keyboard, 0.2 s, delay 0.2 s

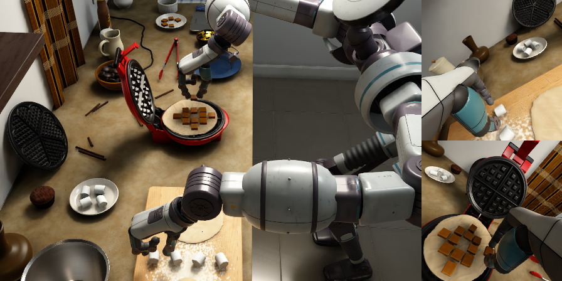R -57 892 1201, -3 100 0, -100 -3 -2, 6, tips 21 39 153, 24 77 155, 8 55 87. L -132 928 636, 0 100 0, 100 0 2, 16, tips 21 -33 153, 23 -84 155, 9 -55 92. Camera 999, 0 67 74, 100 0 0

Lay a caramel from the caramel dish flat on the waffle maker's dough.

R> f1 x6
